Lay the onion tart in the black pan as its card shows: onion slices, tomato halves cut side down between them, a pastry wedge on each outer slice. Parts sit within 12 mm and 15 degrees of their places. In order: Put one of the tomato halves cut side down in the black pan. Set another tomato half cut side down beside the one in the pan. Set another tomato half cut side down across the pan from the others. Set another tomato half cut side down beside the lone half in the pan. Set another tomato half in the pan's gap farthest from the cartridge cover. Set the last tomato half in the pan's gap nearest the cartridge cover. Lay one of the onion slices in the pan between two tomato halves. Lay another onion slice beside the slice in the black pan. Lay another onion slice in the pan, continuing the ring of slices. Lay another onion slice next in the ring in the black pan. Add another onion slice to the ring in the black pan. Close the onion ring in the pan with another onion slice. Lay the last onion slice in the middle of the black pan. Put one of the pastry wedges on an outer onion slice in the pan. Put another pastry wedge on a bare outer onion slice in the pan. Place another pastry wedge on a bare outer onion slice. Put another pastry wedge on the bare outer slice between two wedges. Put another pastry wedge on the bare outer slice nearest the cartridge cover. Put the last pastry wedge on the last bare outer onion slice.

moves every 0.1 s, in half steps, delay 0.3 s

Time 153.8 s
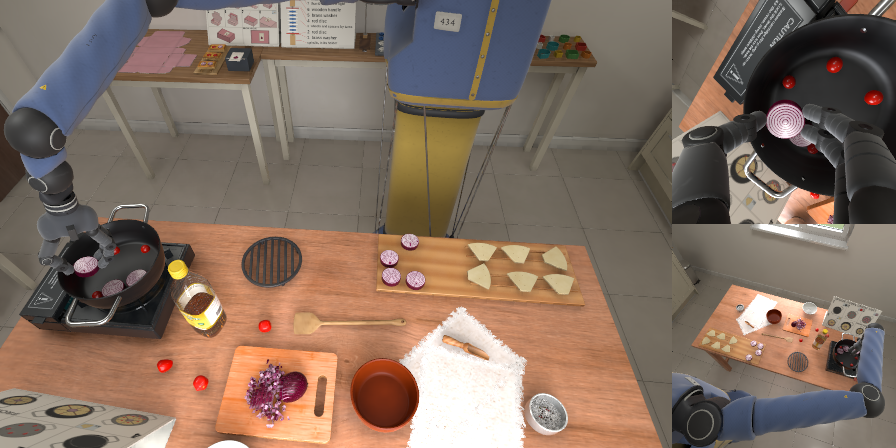C550 R341695382481597486578524558046t500465677i515533678m485535678e392578494

R504518502
R504510502
R504504502
hold
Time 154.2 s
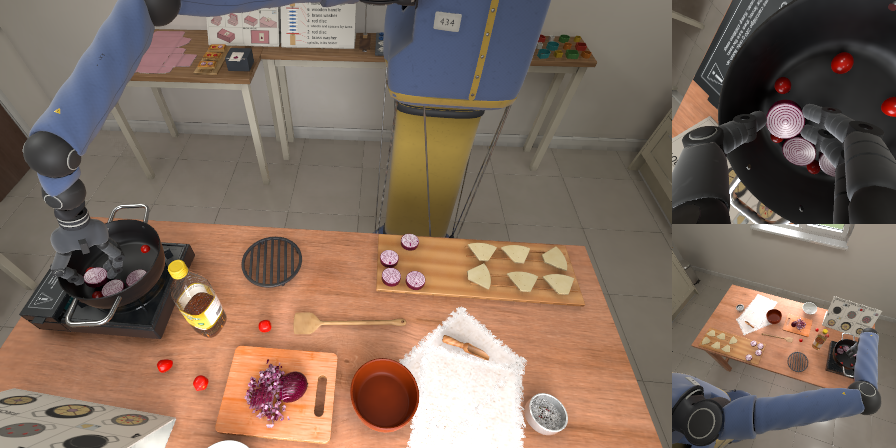C550 R341704383480597486578524558046t500465677i515533678m485535678e393581492

Ri500498500
hold
hold
Rt500503499i500499500m500498500
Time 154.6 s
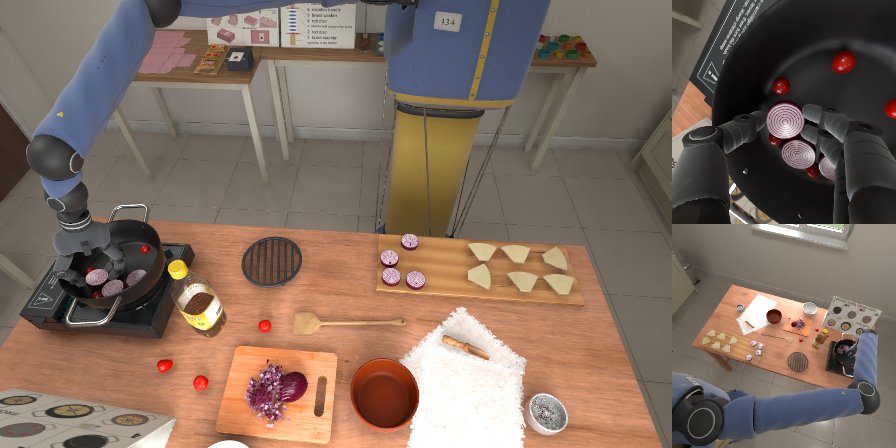C550 R341705383481597486578524558046t500465677i515533678m485534678e393581492

Rt500499500i500499500m500499500
Rt500498500i500501500m500502500
Rt500497500i500503500m500503500
Ri500504500m500504500
Rt500498500
Rm500504500
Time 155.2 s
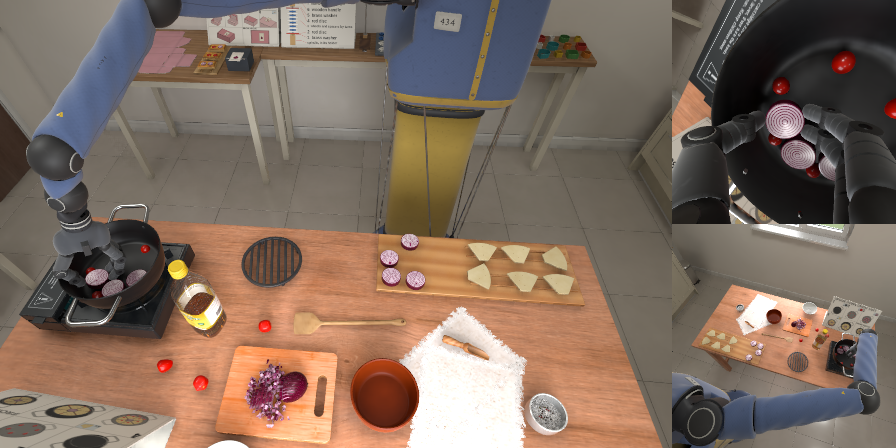C550 R341705383481597486578524558049t500463677i515534678m485535678e393582492

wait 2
Rm500503501
R504494502
R504486502
R502468501
R504448502m500499500
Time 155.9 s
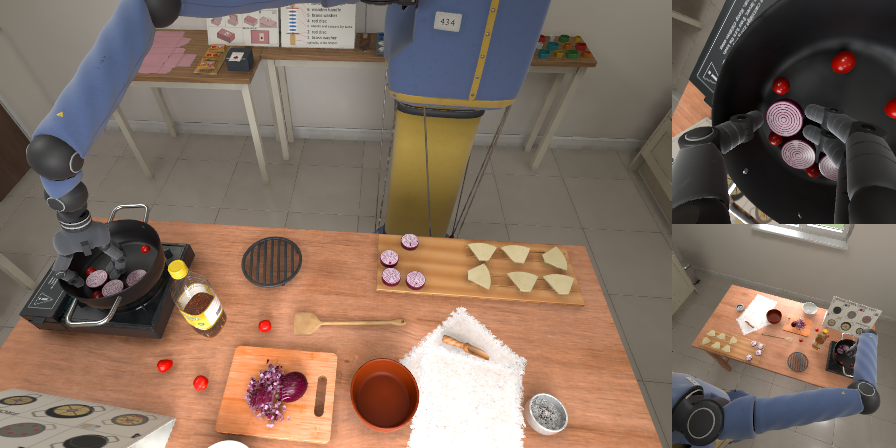C550 R341705383481597486578524558054t500461677i515537678m485538678e393581492

R516428504m500498500
R538416510500504500500
R564420512499508497500
R588442514500508496500i500501500e497480519
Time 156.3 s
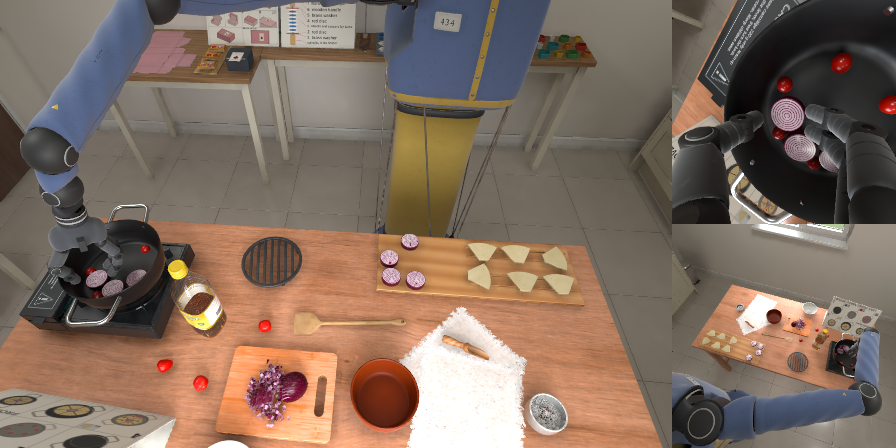C550 R341698383480597485578524558055t500461677i515537678m485540678e392578496

R602460518500508496500
R609470517502510496500
R613478519503510495500
R613488519501510494500
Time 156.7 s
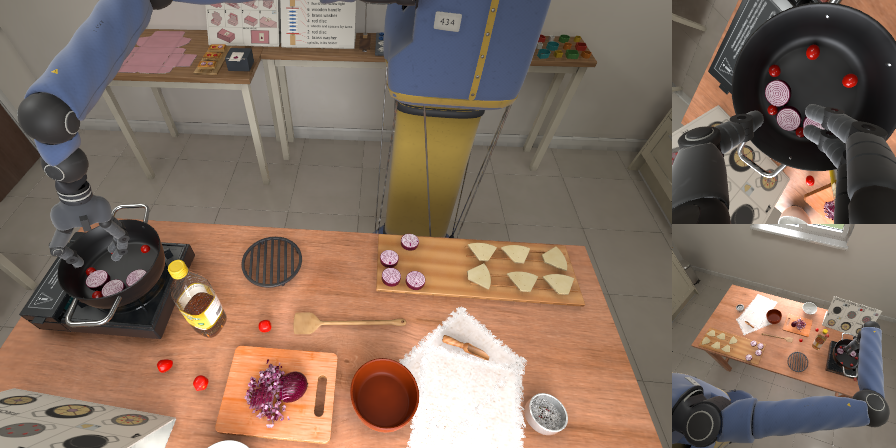C550 R356683385481597485581524554055t500461677i515538678m485539678e390573504

R613498519501512494500e500500500
R615504520502512492500e502496492
R615508520502512492500e503500486
R613516519502512492500e504506480
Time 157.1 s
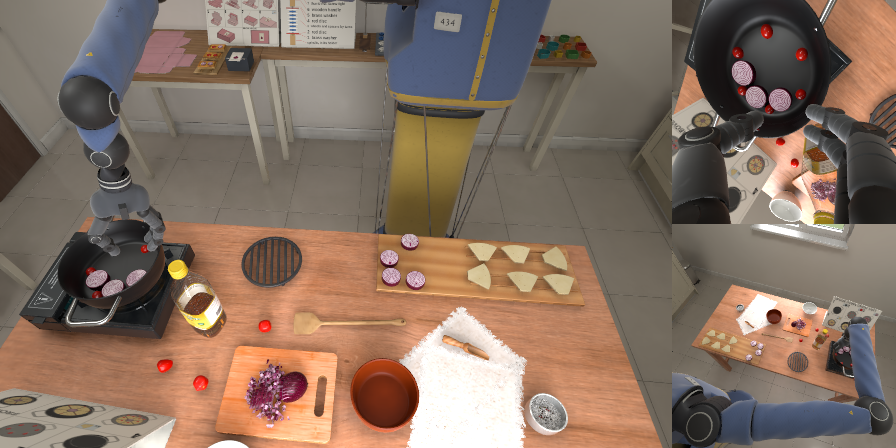C550 R379680389482597487585522547055t500461677i515538678m485539678e389573507

R614518517501514494500e505502478
R614520517501514494500
R613520519502514492500
R610522520502514492500
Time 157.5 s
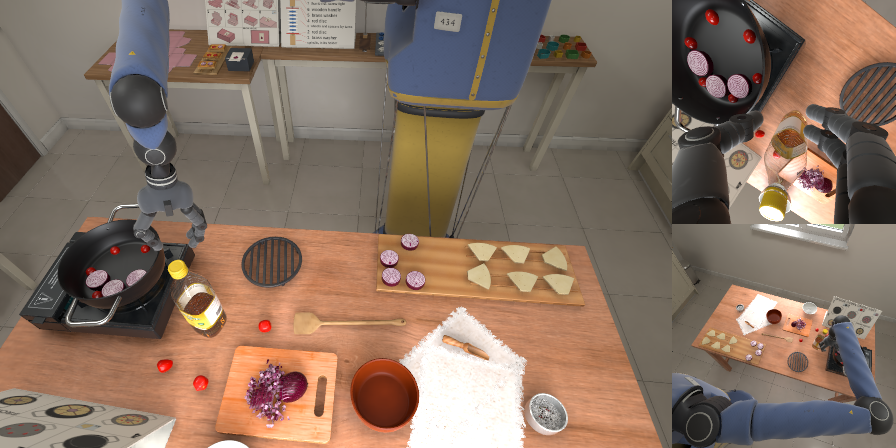C550 R403683394485598489590518539055t500461677i515538678m485539678e390573505

R611524518501514494500
R611524518501514494500e512504457
R613526519502514492500e513504455
R611526518502514492500e517502452
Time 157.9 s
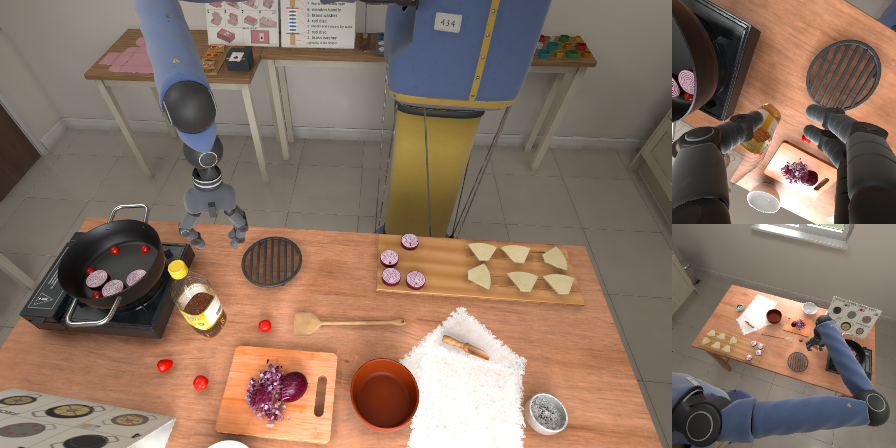C550 R427688398488599491594515529055t500461677i515538678m485539678e392574498

R610526520501514494500e520508447
R608526519501514494500
R607526518501514494500
R607528518503514495500
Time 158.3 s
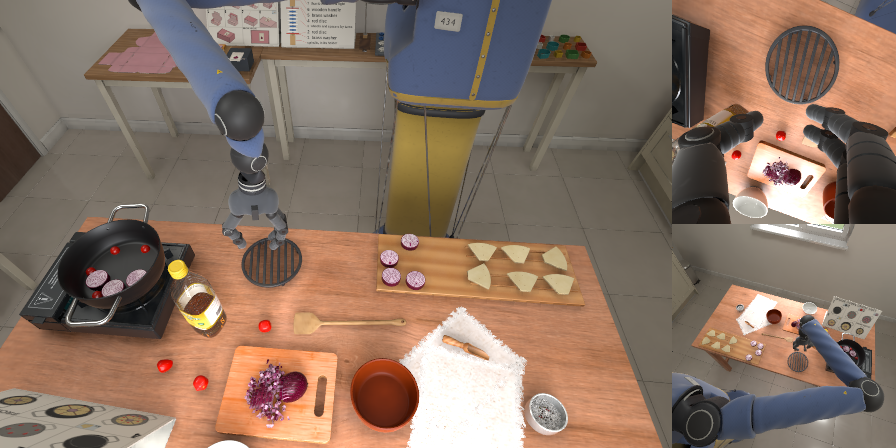C550 R450694402491599493598511519055t500461677i515538678m485539678e396574486

R608526519503512495500e532514433
R608528519501512494500e537514433
R608528519501512494500e538520434
R610530520501512494500e542524432
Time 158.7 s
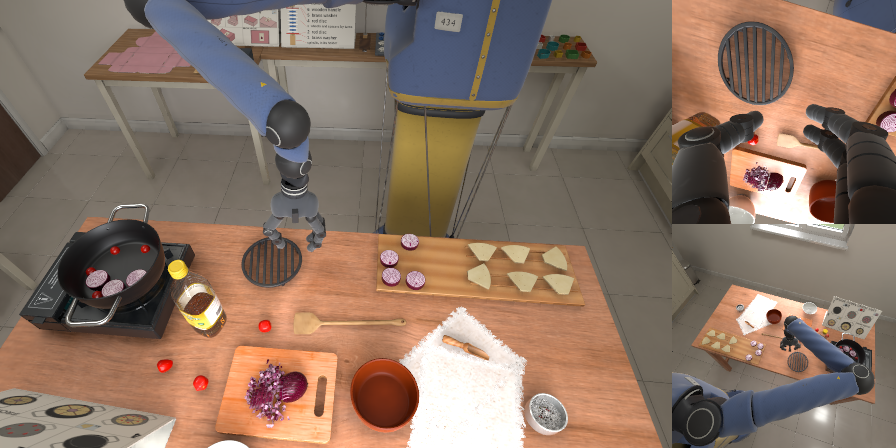C550 R473700406493600495599507508055t500461677i515538678m485539678e403577471

R607528518500512496500
R608530519503512495500
R607530518503510495500
R607530518500510496500e559530430
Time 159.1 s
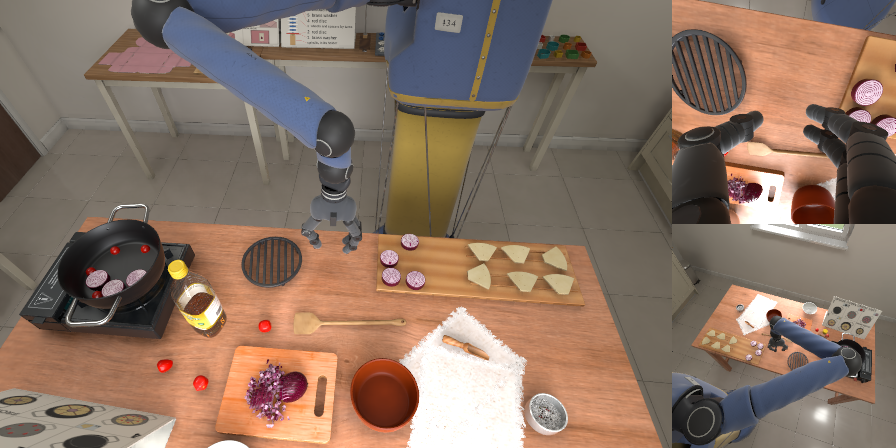C550 R497707410496600497600504499055t500461677i515538678m485539678e413581454

R598528517500510496500
R581522515502508496500
R559516512502508496500
R542510507499508497500
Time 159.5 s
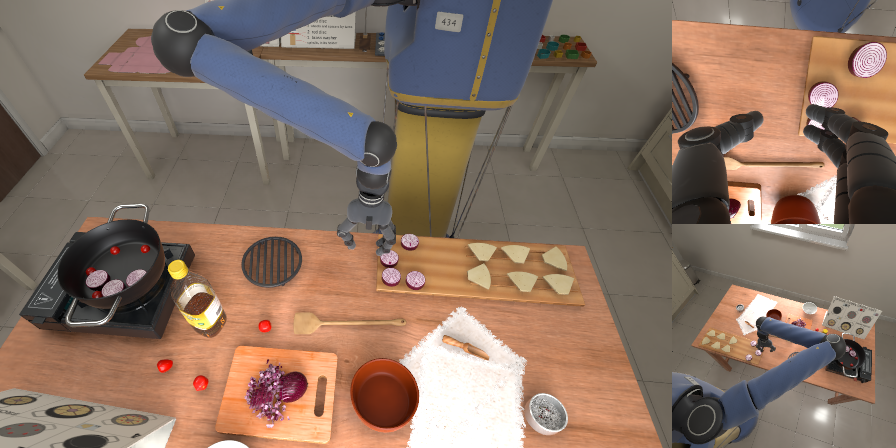C550 R519714414498600499600502491055t500461677i515538678m485539678e427587438

R524504506
R511500504501502498500
R504498502
hold
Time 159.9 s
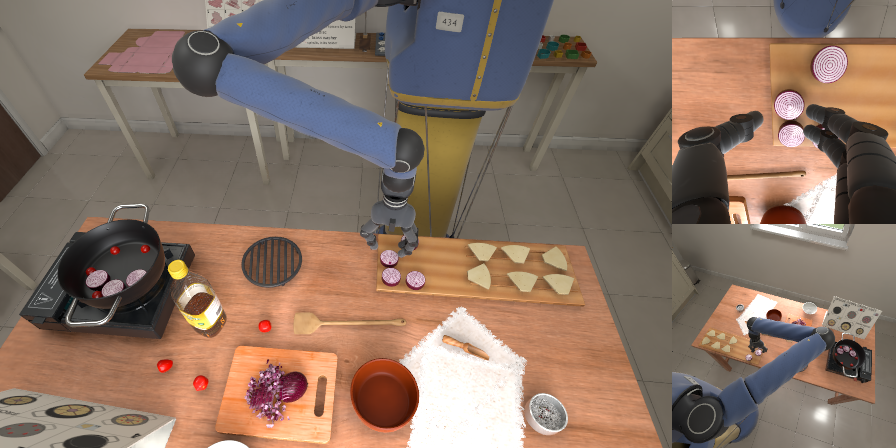C550 R531718416499600499599501485055t500461677i515538678m485539678e434591432

hold
hold
hold
hold
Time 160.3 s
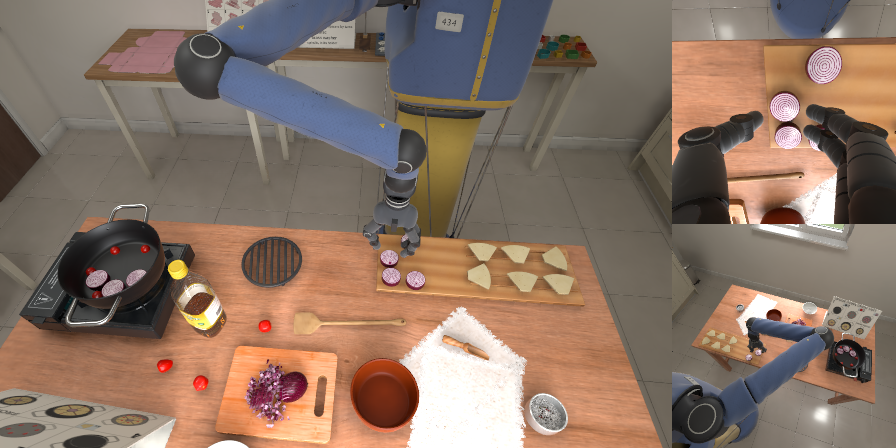C550 R531718416500600500599500484055t500461677i515538678m485539678e434592432

R502498501
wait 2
R503514504t500496500i500504500m500503500
R502532505
R502538505i500503500
R503536504e502522501
R504532502
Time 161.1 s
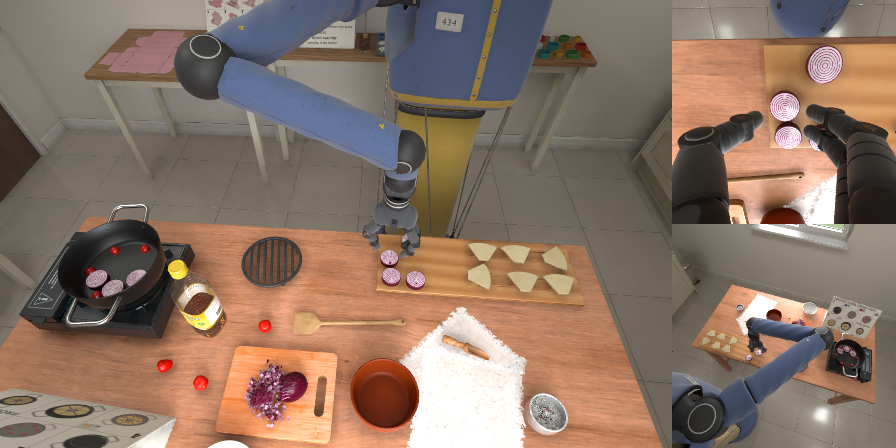C550 R531721416500600500599500484058t500459677i515540678m485540678e434594432

R504526502
R503516504
R503508504
R502502501
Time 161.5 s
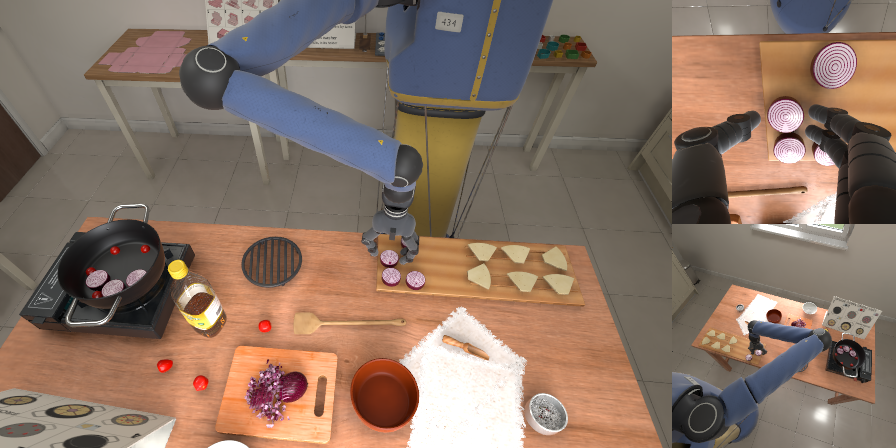C550 R531729416500600500599500484062t500457677i515541678m485541678e435599432

R502500501
hold
hold
hold
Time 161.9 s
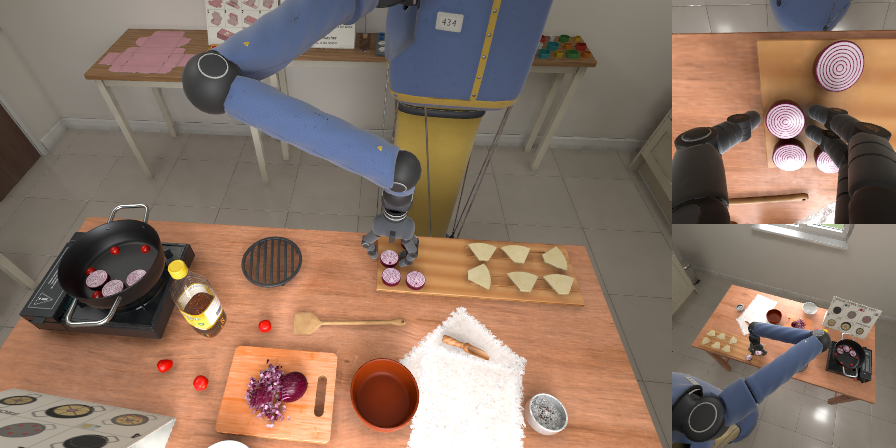C550 R531731416500600500599500484062t500457677i515541678m485541678e435600432

Rt500509500i500492500m500491500
Rt500502499i500499500m500498499
Rt500505499i500496500m500496499
Rt500505500i500495500m500495500
Rt500504500i500495500m500496500
Rt500504500i500495500m500501500
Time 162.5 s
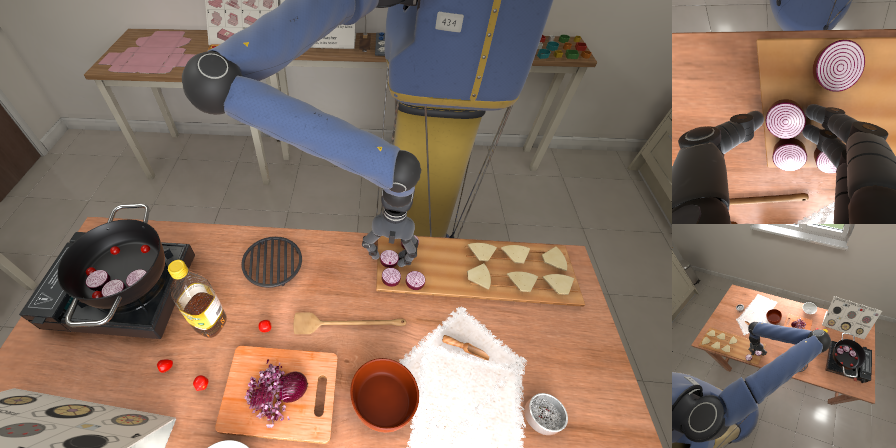C550 R531731416500600500599500484053t500461676i515538678m485537678e435600432

Rt500501500i500499500m500499500
Rt500504499i500498499m500496499
Rt500505499i500497499
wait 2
R504488502
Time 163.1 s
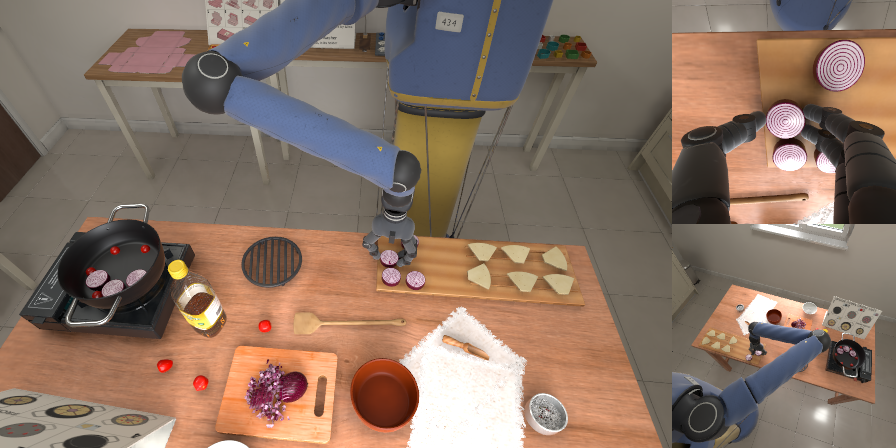C550 R531731416500600500599500484046t500465676i515534678m485534678e435600432

R504476502
R502458501499500502500i500496499
R496442503
R464438499501502503500e469454527
R429444495503504504500e443448549
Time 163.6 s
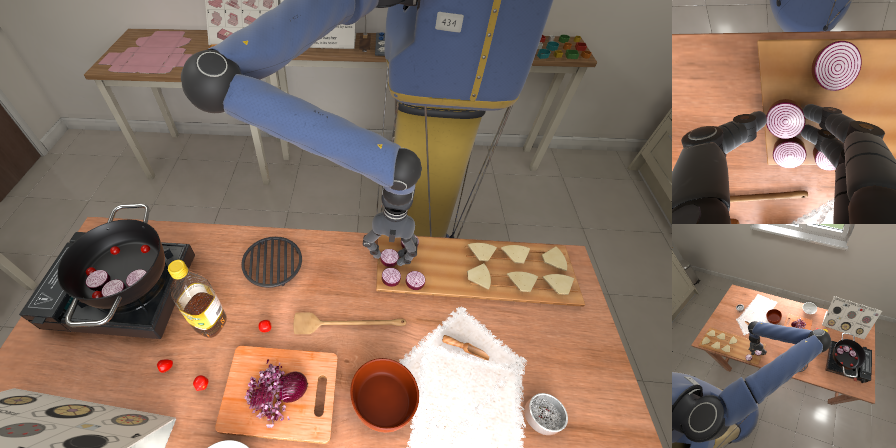C550 R531728416500600500599500484046t500466676i515534678m485534678e434597432

R410452494
R402456492503502504500
R399464492503504504500
R401466489e442474576
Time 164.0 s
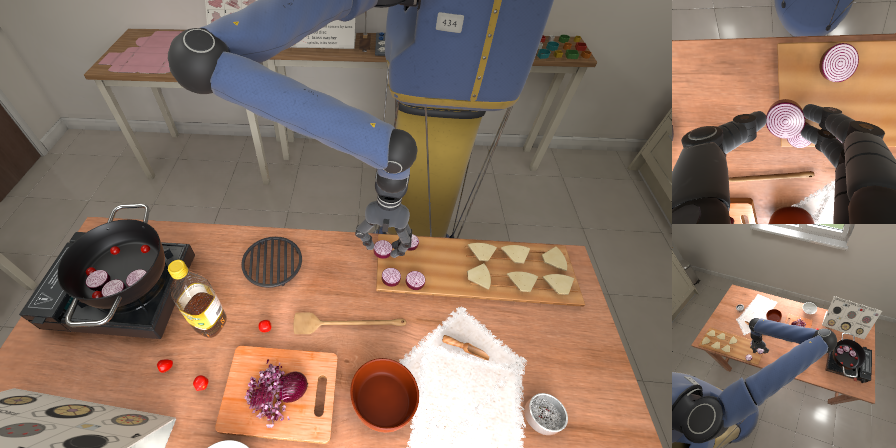C550 R521716415498600500598502483046t500466676i515534678m485534678e424587441

R402468492502504505500e447470571
R404466493502504505500
R401468493502504505500
R400470491502504505500
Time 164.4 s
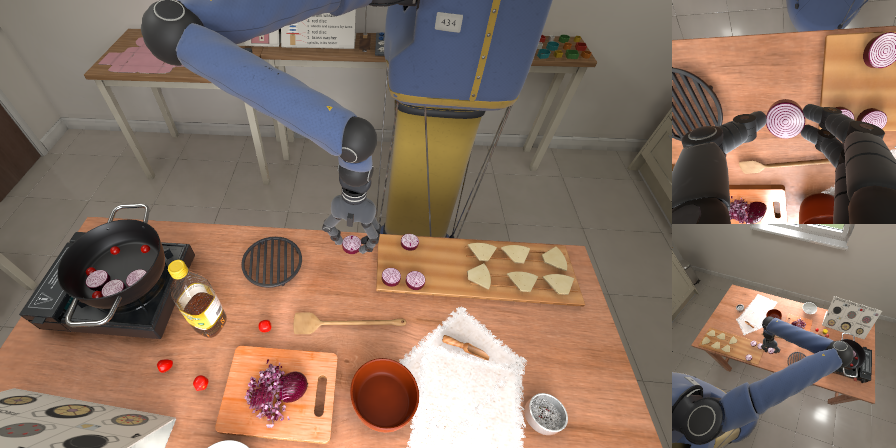C550 R498708413497600501598503481046t500466676i515534678m485534678e411581457

R399470492502504505500e463484567
R400470491502504505500e468484562
R402470492502504505500e473488558
R401470493502504505500e477492554
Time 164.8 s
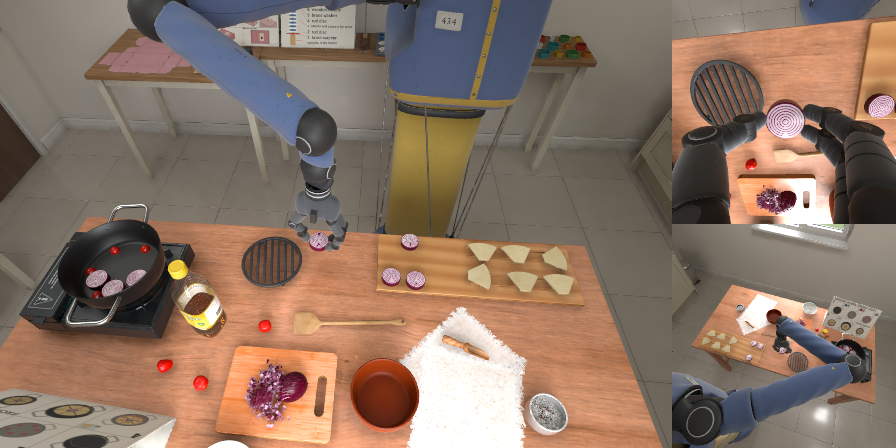C550 R476702411494600503597506478046t500466676i515534678m485534678e402577473

R402470492502504505500e479494550
R402472492502504505500e482494545
R399474492501504507500e483498543
R399474492501504507500e491480534
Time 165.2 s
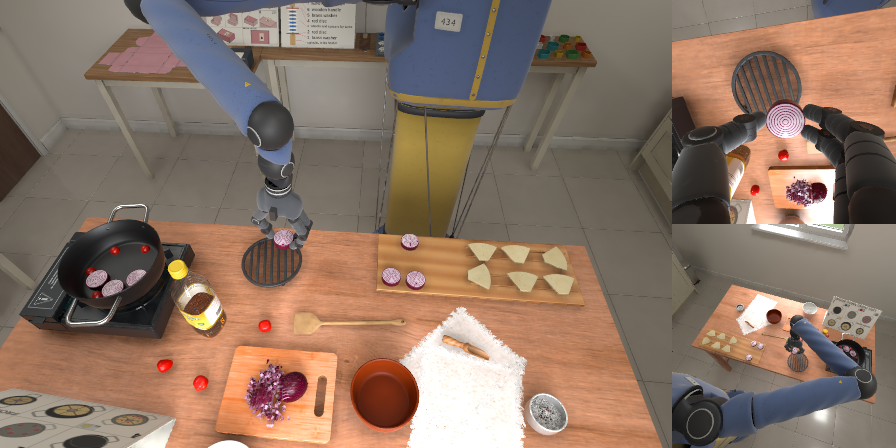C550 R454696408492600504596509475046t500466676i515534678m485534678e396575485

R399474492501504507500e494470527
R400472491501504507500e494482524
R399476492502504505500e494494519
R399478492502504505500e495498518
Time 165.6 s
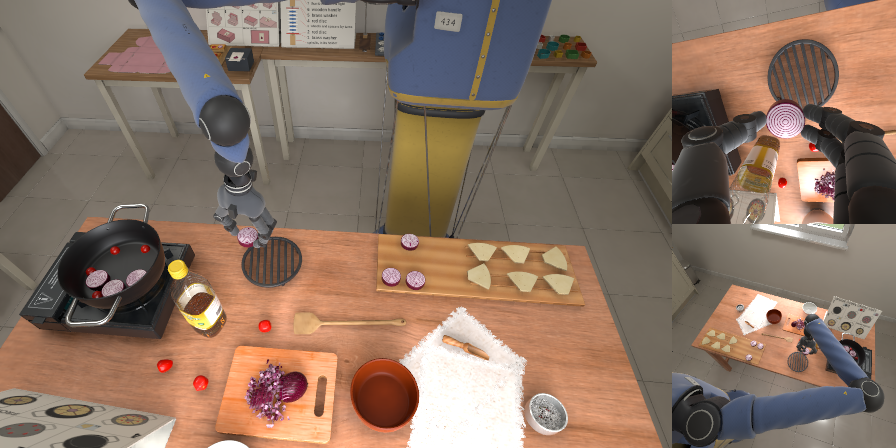C550 R431692406489599505595512472046t500466676i515534678m485534678e394571493

R397478491501504507500
R397480491501506507500
R397482491
R399484492502504505500e501498498
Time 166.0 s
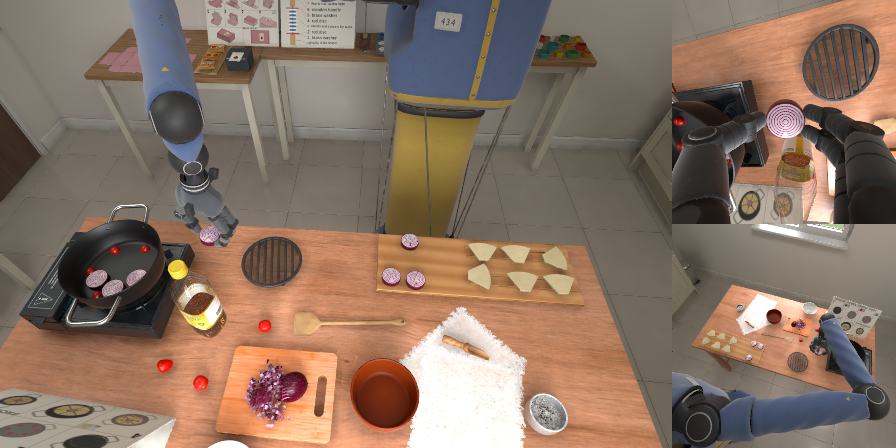C550 R408687403486599506594515470046t500466676i515534678m485534678e392570498

R399484492501504507500e503496490
R401484489501504507500e505500482
R400488491e506500481
R399490492499502506500
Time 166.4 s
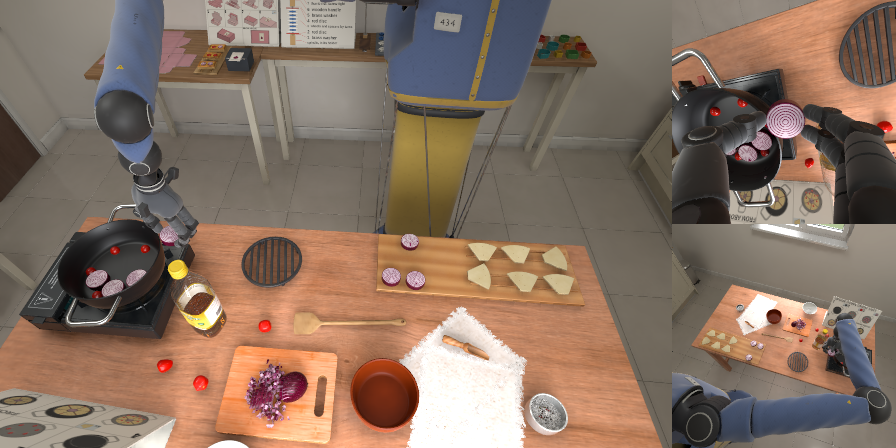C550 R385684401484598508593517466046t500466676i515534678m485534678e392569498

R395490492499502506500
R400492491501502507500
R416496490501504507500
R433498493e514506462
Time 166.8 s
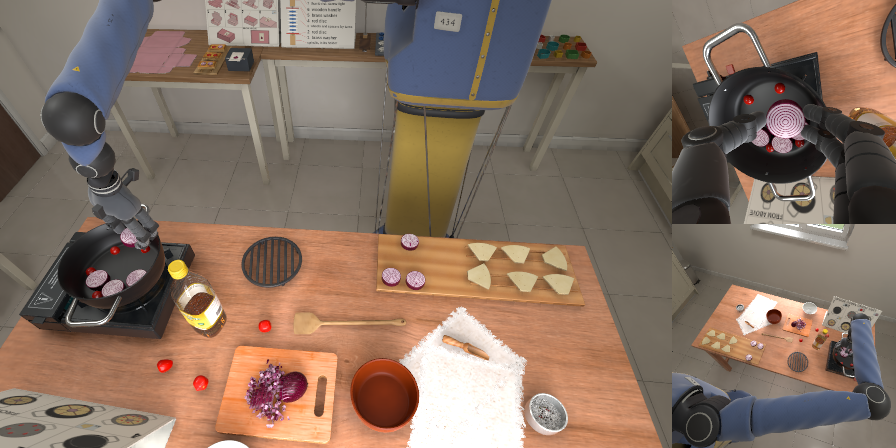C550 R361682398482598508591520464046t500466676i515534678m485534678e393569495

R454496497e511506467
R474494497500502504500e510508474
R488496500e508508477
hold
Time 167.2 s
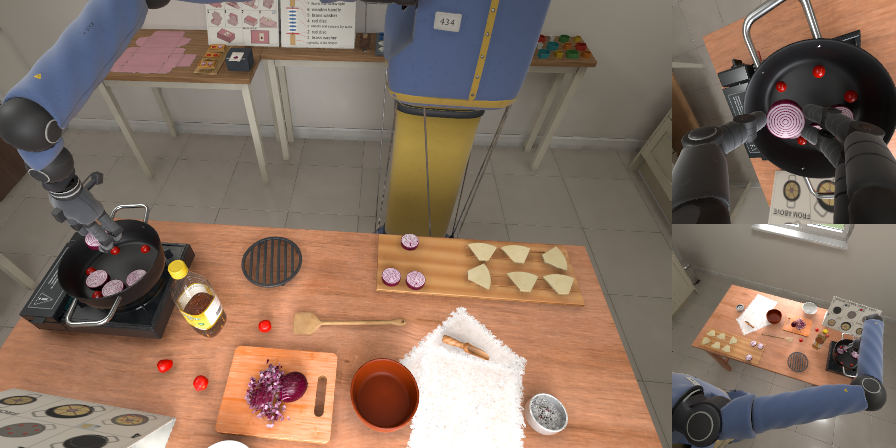C550 R343682396480598509590522463046t500466676i515534678m485534678e395570489

hold
R506496501499500502500
hold
R504496502
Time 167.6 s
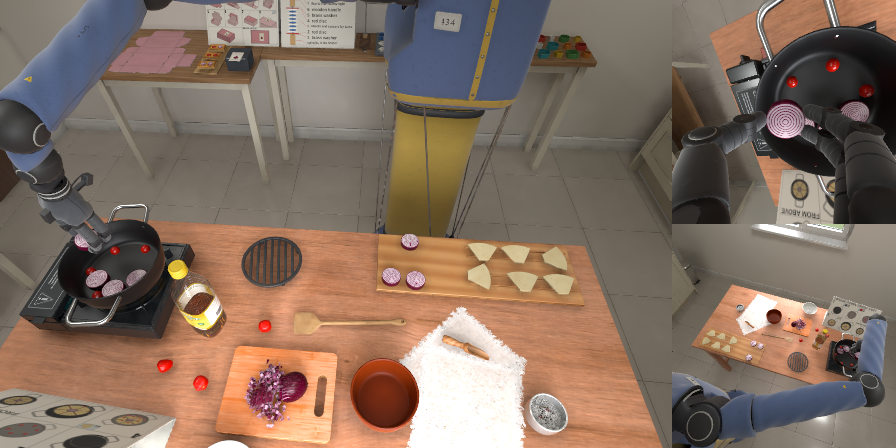C550 R340682396479597509590523462046t500466676i515534678m485534678e396570487

hold
hold
hold
hold
